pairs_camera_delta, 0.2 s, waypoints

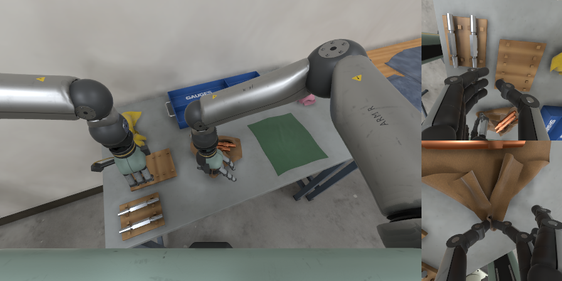R 7 120 692, 11 59 80, 98 5 -17, 1, tips 0 -11 144, 23 77 145, 0 7 145, -23 84 143. L -222 110 585, 1 59 81, -36 -75 55, 12, tips 0 16 145, 23 -14 146, 0 -14 147, -23 -14 147. Base. Head 0 54. Camera 671, 0 -58 -81

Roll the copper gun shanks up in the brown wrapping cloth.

R: position x=+0 y=+7 z=-2 rotation rx=-0.1 ry=+0.0 rz=+0.0 grip=-1 thumb thumb_x=+0 thumb_y=+12 thumb_z=-6 index index_x=+0 index_y=+0 index_z=+0 middle middle_x=+0 middle_y=-16 middle_z=-9 ring ring_x=+0 ring_y=+5 ring_z=-4 | L: position x=+0 y=+0 z=+0 grip=-1 thumb thumb_x=+0 thumb_y=+0 thumb_z=+0 index index_x=+0 index_y=+0 index_z=+0 middle middle_x=+0 middle_y=+0 middle_z=+0 ring ring_x=+0 ring_y=+0 ring_z=+0 | base forward=+0 left=+0 turn_left=+0.0 | head pan=-0.1 tilt=+0.0
